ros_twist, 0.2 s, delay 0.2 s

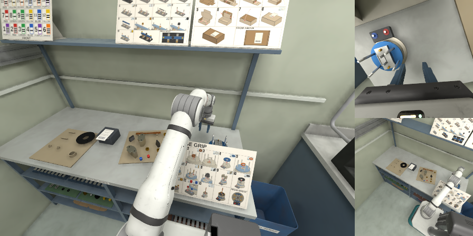R -75 -662 175, 0 0 -100, 98 -19 0, 42. Base. Head -77 36. Camera -57 65 780, 18 -79 -58, -98 -22 0

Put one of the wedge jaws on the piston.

twist: {linear: {x: 0.271, y: 0.050, z: -0.042}, angular: {x: -0.01, y: 0.02, z: -0.46}}
gripper: {position: 0.056}
cmd_vel: {linear: {x: 0.000, y: 0.000}, angular: {z: 0.00}}
head: {pan: 0.00, tilt: 0.00}
